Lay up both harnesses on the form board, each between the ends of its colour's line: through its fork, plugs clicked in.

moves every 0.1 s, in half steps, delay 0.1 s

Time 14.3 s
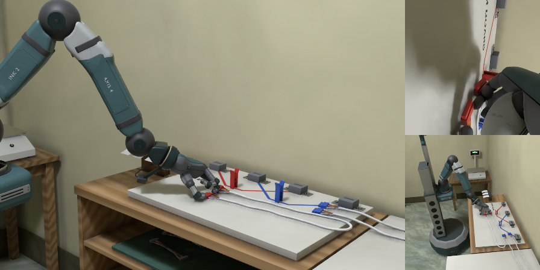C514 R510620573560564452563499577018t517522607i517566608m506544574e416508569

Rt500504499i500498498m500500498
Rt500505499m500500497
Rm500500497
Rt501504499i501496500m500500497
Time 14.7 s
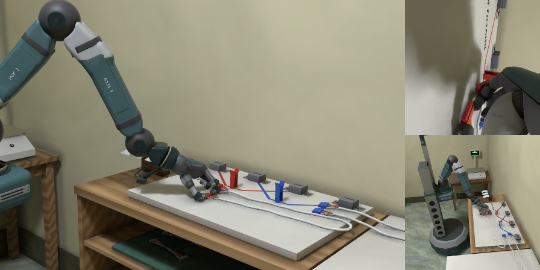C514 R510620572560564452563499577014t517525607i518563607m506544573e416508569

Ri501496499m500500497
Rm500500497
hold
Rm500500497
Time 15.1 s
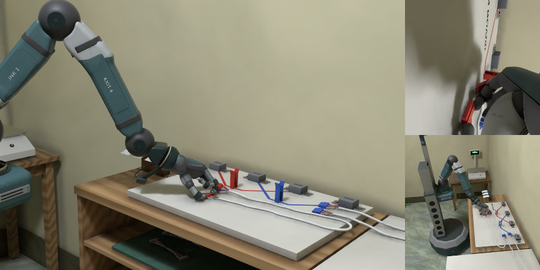C514 R510620572560564452563499577013t517526607i518564607m506544569e416508569

R501502498501502503500t501505497i501493497m500500497
R497490501506504505500t501510496i502488495m500500497
R492478503517512511500t502512494i503486493m500501498
R481468507534524521500t501509496i502488494m500501498
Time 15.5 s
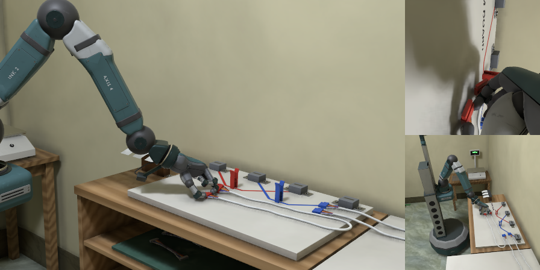C514 R510619572558566452564499577012t517527607i518564608m506544565e415508569

R474470512546534529500t501505498i501494498m500501498
R471478515548540530500t500501501i499499503
R472486517547542532500t499498503i499501505m500499511
R480492513532532522500t499501503i499499504
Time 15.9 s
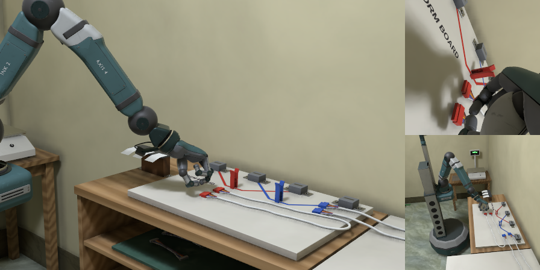C514 R503614576530590468583491555000t518536604i519553605m506545563e407502568

Rt500502502i500498502
R498500499502502501500t500504501
R500502500t500504500
Rt500505500
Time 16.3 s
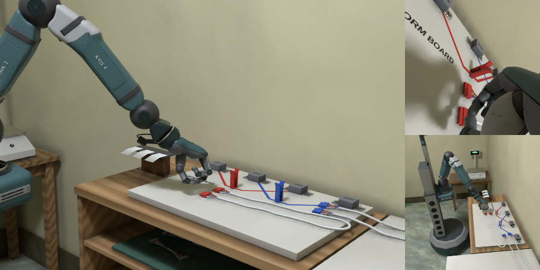C514 R501614577521594474589492545000t518538606i519552608m506544574e405501568

R500500500498498499500t500496500i499508500
R503498499488488492500t499483500i498520500
R504498500477476484500t499483499i497521499
R505500503471470482500t499486501
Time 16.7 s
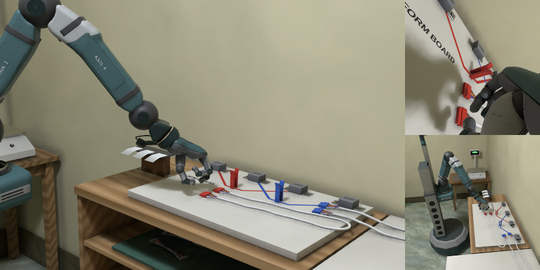C514 R501613577527592471585492551010t517530607i518565608m506544574e405501568

R505500503469470481500t499493500
R506502501470472479500i500501500
R506502501468474478500
R506502501468474480500
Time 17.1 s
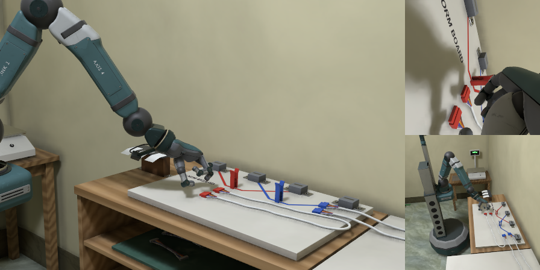C514 R503613577547578459571494570024t516520607i516574607m506544574e406502569

R506500501469476481500
R504500500481486489500
hold
R500500500
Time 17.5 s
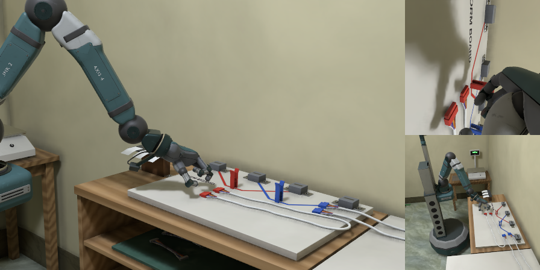C514 R505613577561565454560500580024t516520607i516574607m506544574e408503570

hold
hold
R506516492500502500500
R511532486
R511536487500502500500
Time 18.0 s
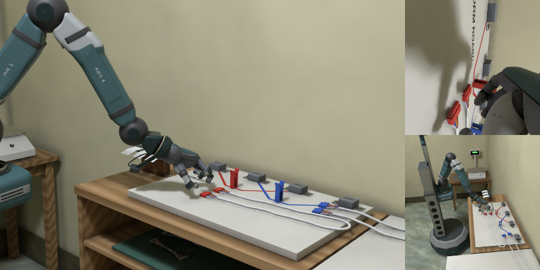C514 R506615576560565453561500579024t516520607i516574607m506544574e410504570

R503526493
R497518492501502498500
R495512491
R496506494
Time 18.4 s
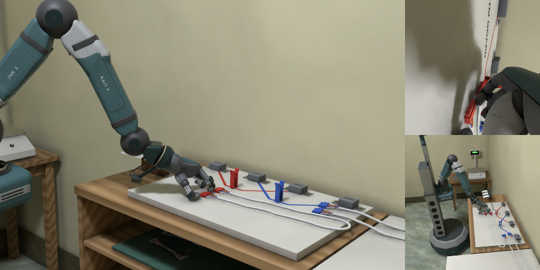C514 R507620574560564453562500578024t516520607i516574607m506544574e415507570

Rt501500500
Rt501504500i500495500
hold
hold
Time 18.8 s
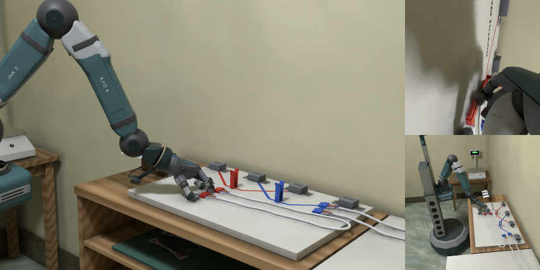C514 R506620573560564452562500578022t516521606i517572607m506544574e415507569

Rt501503500i500495500
hold
Rt501502500i500495500
Rt501503500i501495500
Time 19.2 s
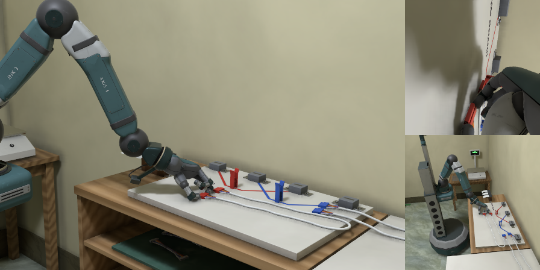C514 R506620573560564452562500578016t516525606i517567608m506544574e415507569

Rt500499500i500499500
Rt500501499i500498499m500500499
Rt501503499i501496498m500500497
hold
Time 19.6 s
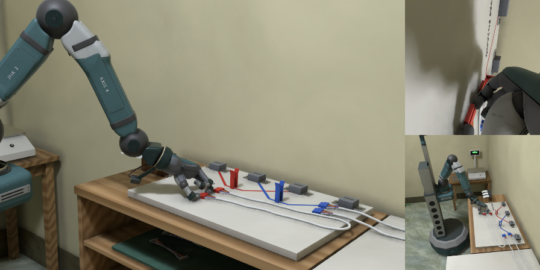C514 R506620573560564452562500578015t516525606i517566608m506544574e415507569

Rt501504499i501495498m500500497
Rm500500497
Rt500503499m500500497
Ri501494498m500500497
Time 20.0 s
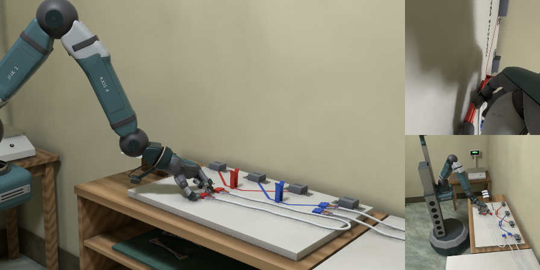C514 R506620573560564452562500578014t517526606i517566608m506544570e415507569

R500500500t500504499i501493497m500500497
R497490501505504504500t501509497i502488495m500500497
R494478504514508509500t501511496i503487493m500500497
R486470506529520518500t500506498i502490496m500500497
R479468512542532527500t499504499i501492497
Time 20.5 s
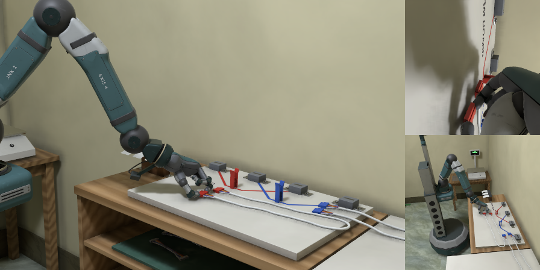C514 R505618574557568454565498576013t518527606i518566608m506544565e412505569

R476474513548540530500m500501498
R475482515549544532500i501492496
R475492515547544532500
R474494516542546532500
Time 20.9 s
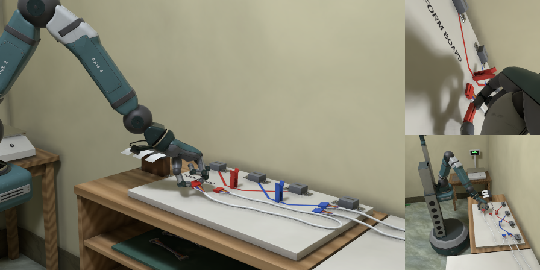C514 R499614577529591469584492554014t517527606i517566609m506545563e404501568

R474498516541548531500
R474500516539552530500
R472500516536554531500
R472500516534554532500
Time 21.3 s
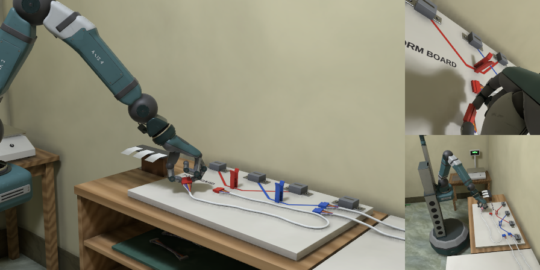C514 R492614581500600494598501519014t517527606i517566608m506545563e402499568

R472500516530556530500
R470502516527558531500
R470502516524558529500
R470502516521558530500
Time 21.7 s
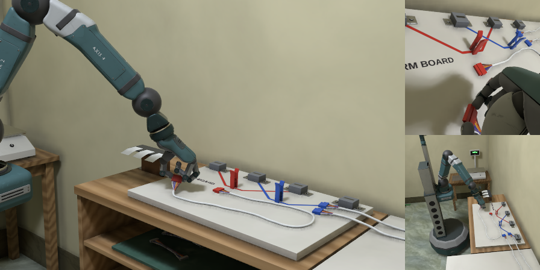C514 R485614586481596521595524480014t517527606i517566608m506545563e401499569

R470502516517560528500
R472504516515560529500
R476504513511560528500
R480504513508562529500
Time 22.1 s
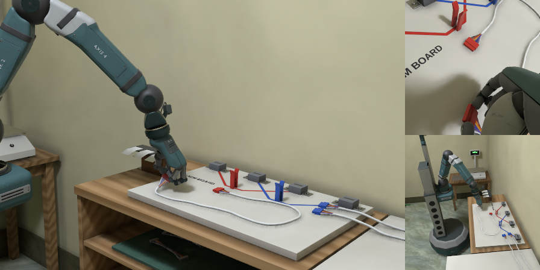C514 R479614590476586544571547447014t517527606i517566608m506545563e401499570

R488504512504564529500
R493506510500564527500
R498506508497562525500
R502506505494562526500t500506498i502491495
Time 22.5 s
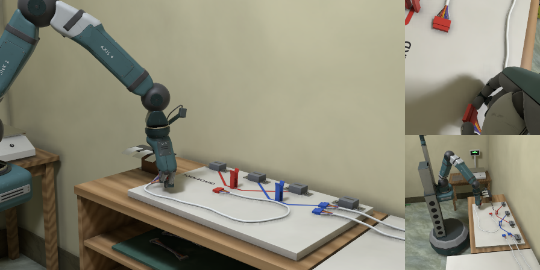C514 R476615593483580557529560425014t517527606i517566608m506545563e404501571

R507506503490564524500t500507497i502489494
R512506503486564524500t500509497i502488494
R513506506484562523500t500510496i502487493
R513508506481560522500t500512495i503485492
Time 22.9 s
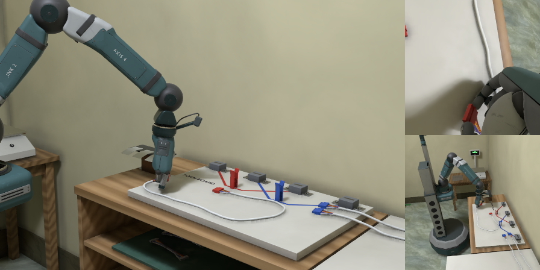C514 R478616594496582557480555419013t517527607i517566608m506545563e411505574

R515506505476560522500
R515506505474558521500
R517508506471556519500
R519508507470554516500
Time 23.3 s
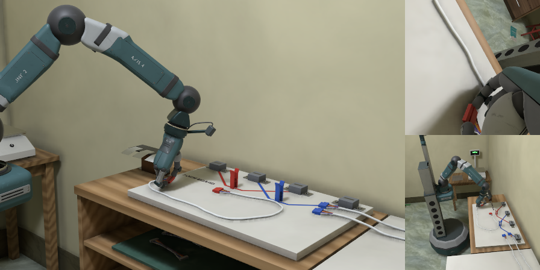C514 R481618595504590543438536430013t517527607i518566608m506545563e420512577

R523512507473544514500
R526516506479532512500t500508497i502489495
R518512504488518506500t500503499i500496498
Rt500499500i500501500
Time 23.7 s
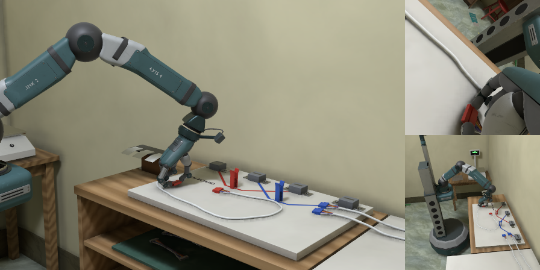C514 R486620595504597522415515450013t516527607i518566608m506545563e429523581

Rt500496500i500504500
Rt500494500i500506500
R501500498500500500500t500494500i499508500m500499505
Rt500497500i499507500m500498507
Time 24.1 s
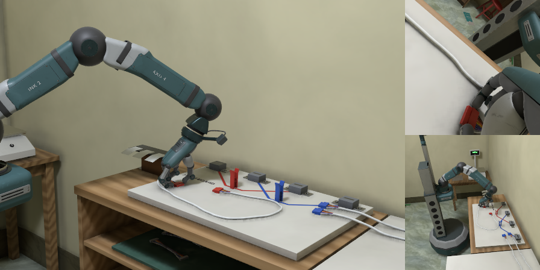C514 R487621596505598520414514452018t516523607i518568608m506545563e430524582

Ri499506500m500498507
Ri499504500m500500506
Ri499502500m500500505
hold
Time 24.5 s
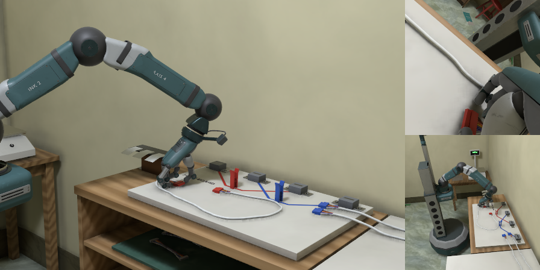C514 R487621595505598520414514452024t517520607i517575607m506543571e430525582

Ri499500501m500500502
Ri499499501
R500496500
R502476501i500498500
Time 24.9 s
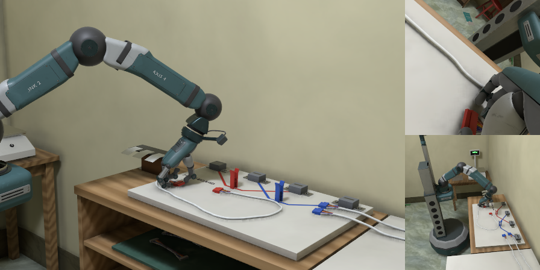C514 R487621595505598520414514452024t517520607i516575608m506543574e430524581

R503454499503496499500
R504454495514482494500
R508468493523468489500i500499500
R512482490530454484500
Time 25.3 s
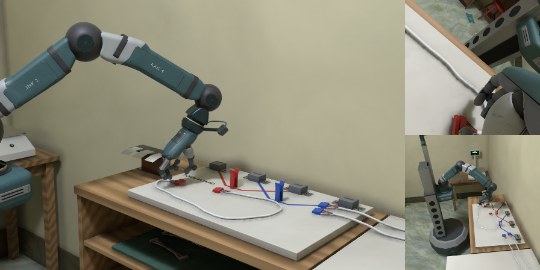C514 R487613595505597525417518448023t517520607i516574608m506543574e427521580

R514490489532444480500
R514492489529440476500
R516492490526438475500
R517492493522436473500
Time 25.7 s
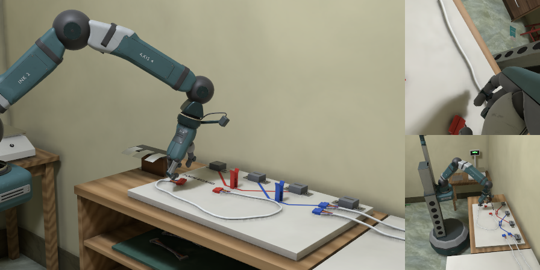C514 R490610594504588548446542427023t516520607i516573608m506543574e421513576

R517492493518434473500
R517490493513432473500
R519492493509432471500
R518494495505432471500
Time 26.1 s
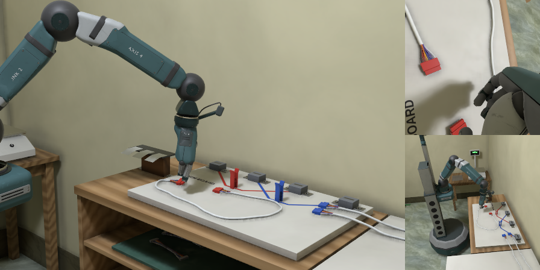C514 R493608592494580559495559419023t516520607i516573608m506543574e416508572

R518494495501432471500
R518494495497432470500
R517494497494432471500t500499500i500501500
R518496500490432471500
